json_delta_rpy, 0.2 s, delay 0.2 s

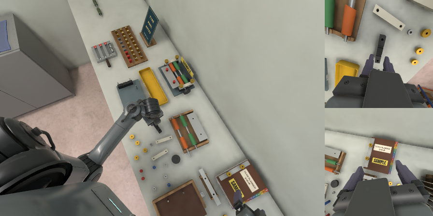R 330 -300 202, 57 0 -82, 0 -100 0, 94. L 354 234 68, 0 0 -100, -98 20 0, 30. Base. Head 42 69. Camera 202 37 902, 27 24 -93, 66 -75 0

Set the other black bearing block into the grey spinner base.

{"left": {"position": {"x": -0.5, "y": -0.1, "z": -17.1}}}
